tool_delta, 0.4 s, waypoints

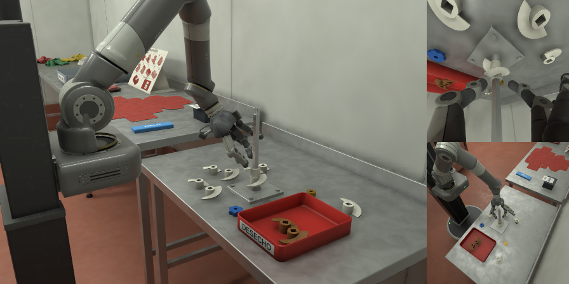R 103 486 1234, 55 82 -15, 34 -6 94, 43, tips 0 -35 176, 30 124 157, 0 32 178, -30 125 157. Camera 610, 0 33 94, 100 1 0

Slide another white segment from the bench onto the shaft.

R557539480509499511501t500499500i500500500m500500500r500499501
